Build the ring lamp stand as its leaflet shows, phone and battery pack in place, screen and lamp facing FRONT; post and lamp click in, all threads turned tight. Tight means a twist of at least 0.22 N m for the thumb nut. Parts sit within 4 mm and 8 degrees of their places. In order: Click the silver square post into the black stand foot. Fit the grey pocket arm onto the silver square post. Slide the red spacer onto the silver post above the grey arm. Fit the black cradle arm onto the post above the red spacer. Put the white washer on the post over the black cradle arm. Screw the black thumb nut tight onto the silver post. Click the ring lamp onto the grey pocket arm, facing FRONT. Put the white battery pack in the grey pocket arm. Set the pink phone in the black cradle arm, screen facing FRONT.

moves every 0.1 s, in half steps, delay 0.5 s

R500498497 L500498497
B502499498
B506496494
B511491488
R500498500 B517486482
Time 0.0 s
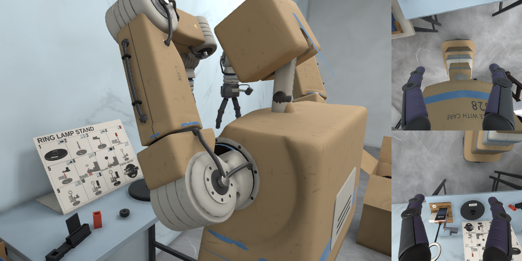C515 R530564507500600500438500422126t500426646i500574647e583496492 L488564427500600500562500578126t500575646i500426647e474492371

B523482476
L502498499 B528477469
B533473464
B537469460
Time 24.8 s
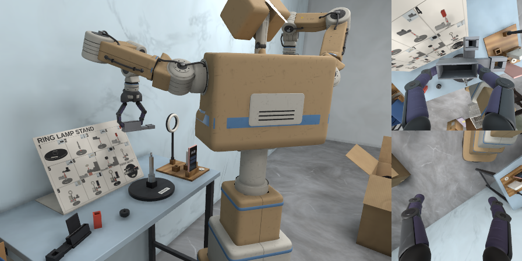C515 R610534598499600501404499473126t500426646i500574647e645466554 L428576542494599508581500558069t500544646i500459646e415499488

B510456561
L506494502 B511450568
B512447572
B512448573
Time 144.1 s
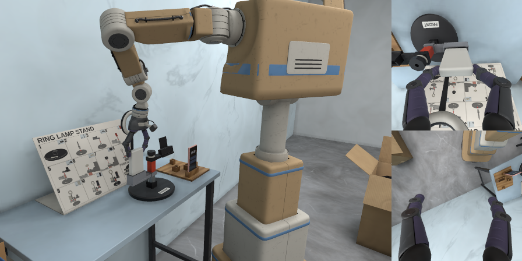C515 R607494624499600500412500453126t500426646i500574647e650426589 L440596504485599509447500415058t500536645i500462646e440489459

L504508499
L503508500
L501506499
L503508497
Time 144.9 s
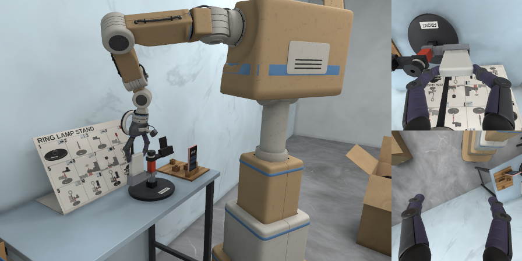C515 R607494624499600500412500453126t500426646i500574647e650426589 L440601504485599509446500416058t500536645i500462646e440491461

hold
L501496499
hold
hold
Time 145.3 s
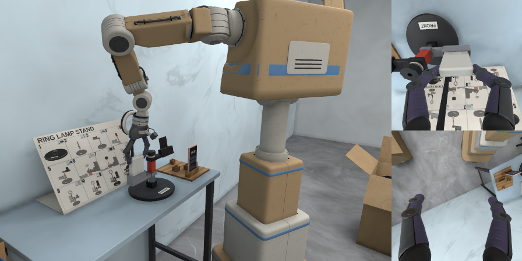C515 R607494624499600500412500453126t500426646i500574647e650426589 L441603504485599509447500416058t500536645i500462646e439491462

hold
Lt500465488i500553476
Lt500483497i500527494
L503494500t500501500i500500501
Lt500503500i500498500e501504496
Lt500504500i500496500
Lt500510500i500491499
Li500490499
Lt500506500i500494500
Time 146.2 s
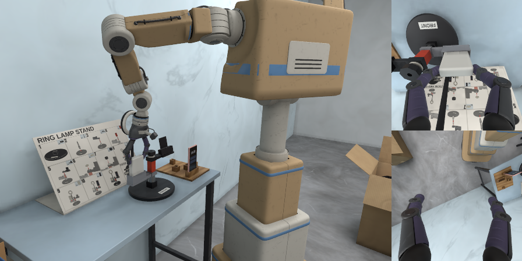C515 R607494624499600500412500453126t500426646i500574647e650426589 L440603504485599509447500416059t500537646i500462646e439491462

Li500499500
L501494499
L501484499
L503468500t500493500i500506500
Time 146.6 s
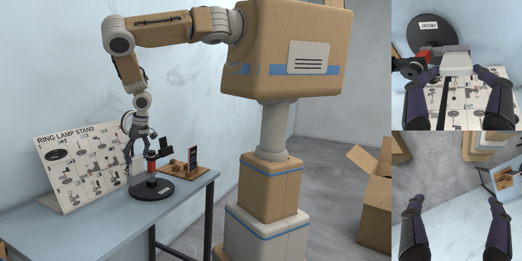C515 R607494624499600501412500453126t500426646i500574647e650426589 L440603504485599509447500415073t500545646i500456646e440492461

L511442506500506500500t500487500i500513500
L523424520497516500500
L547430547492534500500t500489500i500512500
L569454572489554500500t500489500i500512500
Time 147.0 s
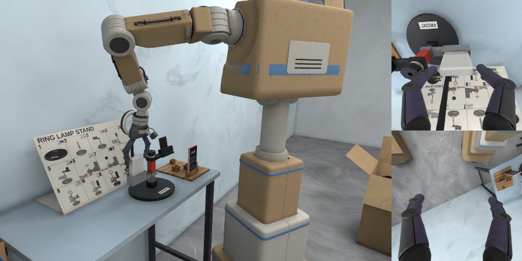C515 R607494624499600500412500453126t500426646i500574647e650426589 L440602504485599509447500416079t500548646i500452646e440491461

L588476593486570500500t500489500i500512500
L596490599484576499500t500490500i500511500e496510663
L597498601486578497500t500491498i500513497e515508668
L602498602489580497500t500497500i500503500e531506661
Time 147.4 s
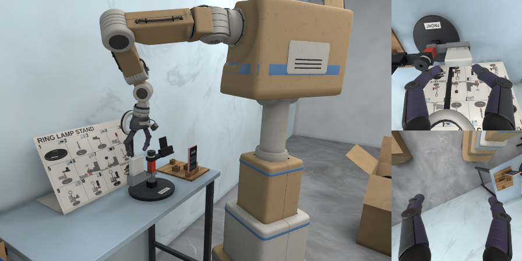C515 R607494624499600501412500453126t500426646i500574647e650426589 L443591507486599510441499420057t500536646i500463646e440488460

L603498601490580496500t500490497i500515495e546506649
L600496601492580494500t500480492i500528487
L596496599492578494500t500496499i500506499
L595498598493576493500t500509504i500488505
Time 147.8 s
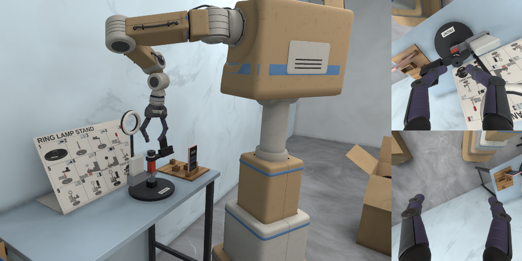C515 R607495624499600500412500453126t500426646i500574647e650426589 L460587525490599506410494457031t500524646i500476646e439490490

L582504582494564494500i500483507
L562512560499548496500
L534528531500528497500
L514542511501512499500t500501500
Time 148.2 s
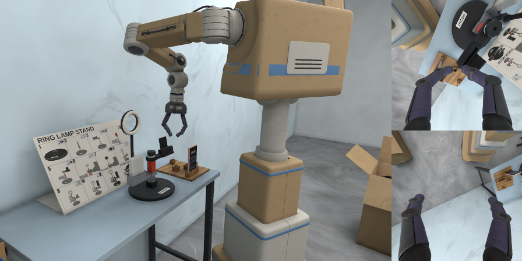C515 R607494624499600501412500453126t500426646i500574647e650426589 L480587546496600503401495512000t500509641i500496639e450491518

L501548501
L500546497
L499534496
L500518497
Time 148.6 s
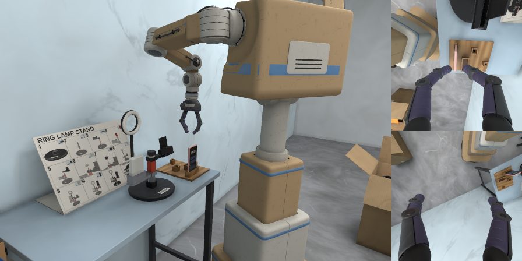C515 R607495624499600500412499453126t500426646i500574647e651426589 L495589562499600499414500551025t500521646i500480646e462494531

hold
hold
hold
hold
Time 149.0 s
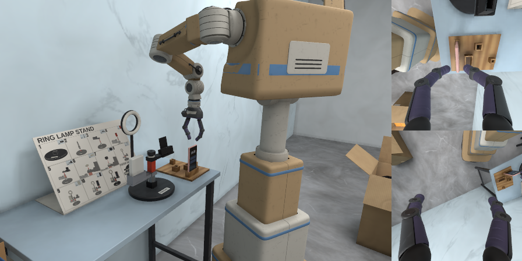C515 R607494624499600500412499453126t500426646i500574647e651426589 L496599563500600499415500553026t500522646i500479646e464500532

hold
L496498496
hold
hold
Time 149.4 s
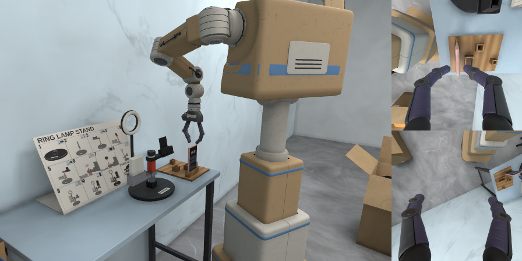C515 R607495624499600500412499453126t500426646i500574647e651426589 L496600563500600500415500553026t500522646i500479646e464500532

hold
L500502497
L500506497
L497518497e506506503
L496530496t500499500i500501500
L497536497t500494498i500508498
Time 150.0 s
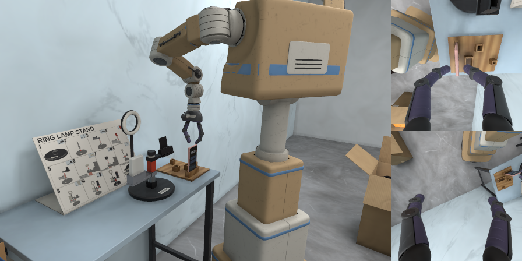C515 R607495624499600500412499453126t500426646i500574647e651426589 L496600563500600500415500553026t500522646i500479646e464500531

L500534497t500495500i500504500
L500524497t500495500i500504500
L499512496t500496499i500506499
L500502497t500483493i500525489
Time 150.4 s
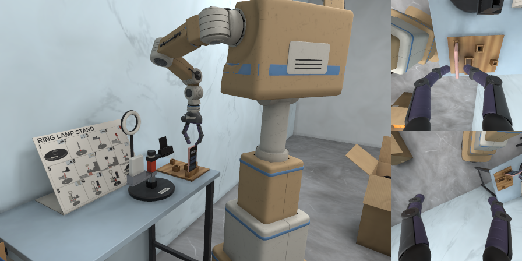C515 R607495624499600500412499453126t500426646i500574647e650426589 L495605563500600500415500553026t500522646i500479646e465502532

Lt500495498i500507497
L500498497t500488496i500516493
Lt500477488i500530481
Lt500469480i500541468
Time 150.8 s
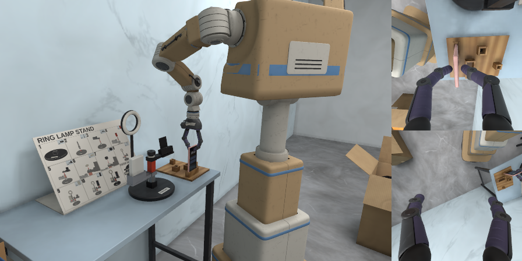C515 R607495624499600500412499453126t500426646i500574647e650426589 L495610562500600500415500553014t500516646i500485646e467506532

hold
Lt500470480i500542468
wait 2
L500488497
L500474497
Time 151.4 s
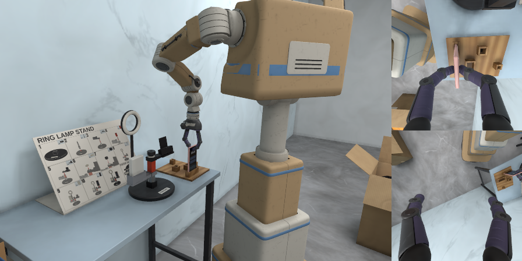C515 R607495624499600500412499453126t500426646i500574647e650426589 L495610562500600500415500553001t500509644i500491644e467506532

L499442496
L494408494499500499500
L477378489499500496500
L459364479497500494500e443408466
L439364467494502492500e439404453
L424372460490502490500e444400438
